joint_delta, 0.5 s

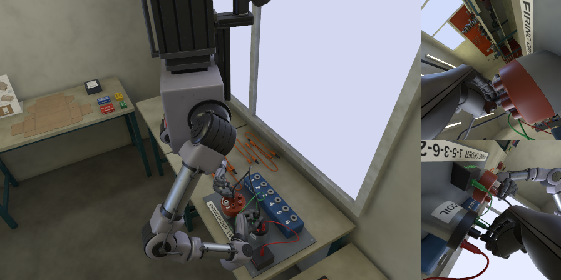R joints -41 20 102 123 -58 153, 212 -143 975, 92 37 -11, -37 93 5, 6, tips 11 38 123, 22 59 125, 5 59 126, -12 43 56, -28 40 51. L joints -31 1 68 -87 95 -48, 127 12 963, 59 -81 1, 80 58 -13, 5, tips 11 -37 124, 21 -58 127, 5 -58 125, -12 -43 56, -28 -41 51. Torso joints 758. Base. Camera -15 -820 1983, 6 77 -64, 99 -13 -6

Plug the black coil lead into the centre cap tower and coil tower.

R505499486491505498494t510542475i498475488m500476486r500499500l500500500 L498500504499498502495t508463480i498525489m500517490r500500500l500500500 T499 B500500500
